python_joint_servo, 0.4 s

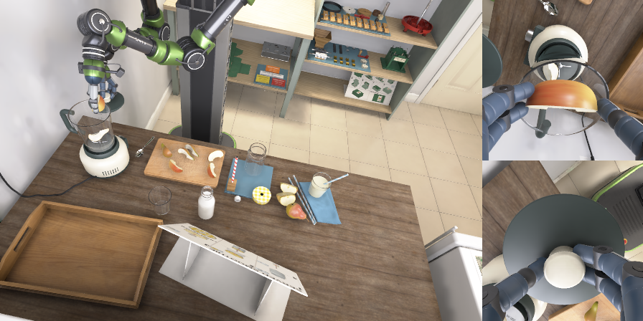R joints 10 -20 138 -13 -80 -162, 366 -296 183, 0 0 -100, -86 50 0, 23, tips 0 -21 144, 12 19 146, -12 20 146. L joints -50 37 88 -38 -96 -122, 532 -213 318, 11 -12 -99, 94 33 7, 64, tips 0 42 145, 12 -36 146, -12 -42 146. Torso joints 666. Base. Camera 1220 289 1010, -63 0 -78, -15 98 12
right.servo_j([0.170, -0.355, 2.404, -0.232, -1.388, -2.821])
right.gripper.move(0.023)
right.move_thumb(0.000, -0.021, 0.144)
right.move_index(0.012, 0.019, 0.146)
right.move_middle(-0.012, 0.020, 0.146)
left.servo_j([-0.875, 0.645, 1.531, -0.659, -1.684, -2.128])
left.gripper.move(0.064)
left.move_thumb(0.000, 0.042, 0.145)
left.move_index(0.012, -0.036, 0.146)
left.move_middle(-0.012, -0.042, 0.146)
torso.move(0.666)
base.move(0.000, 0.000, 0.000)

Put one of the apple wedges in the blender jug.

right.servo_j([0.169, -0.355, 2.405, -0.232, -1.389, -2.820])
right.gripper.move(0.008)
right.move_thumb(0.000, 0.009, 0.131)
right.move_index(0.012, -0.007, 0.134)
right.move_middle(-0.012, -0.009, 0.131)
left.servo_j([-0.892, 0.662, 1.375, -0.654, -1.513, -2.061])
left.gripper.move(0.066)
left.move_thumb(0.000, 0.044, 0.145)
left.move_index(0.012, -0.038, 0.146)
left.move_middle(-0.012, -0.044, 0.146)
